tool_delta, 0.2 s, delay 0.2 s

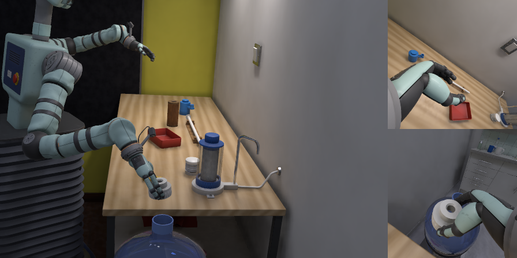R -63 542 1100, 53 84 13, 20 2 -98, 58, tips 13 5 105, 17 76 106, 3 76 105. L -192 295 1981, 46 32 -83, -71 -42 -56, 37, tips 13 -15 104, 18 -64 105, 3 -64 105. Base. Camera 640, 2 31 95, 100 -7 0

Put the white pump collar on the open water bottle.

R496593495490501514485t503542489i499473497m500484497 L500500500500500500501t500500500i500500500m500500500 B500500500
